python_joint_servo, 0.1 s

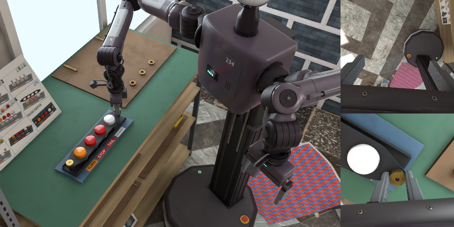R joints 85 79 -108 118 -69 -12 158, 352 -342 69, 0 0 -100, -51 -86 0, 26. L joints 13 138 2 120 -78 49 120, 340 382 409, 0 0 -100, 0 -100 0, 110. Torso joints 828. Base. Camera 889 632 1247, -44 -51 -74, -79 61 5
right.servo_j([1.475, 1.371, -1.890, 2.052, -1.208, -0.202, 2.751])
right.gripper.move(0.026)
left.servo_j([0.231, 2.411, 0.043, 2.088, -1.360, 0.860, 2.102])
left.gripper.move(0.110)
torso.move(0.828)
base.move(0.000, 0.000, 0.000)

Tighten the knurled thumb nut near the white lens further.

right.servo_j([1.468, 1.373, -1.884, 2.056, -1.208, -0.205, 2.829])
right.gripper.move(0.015)
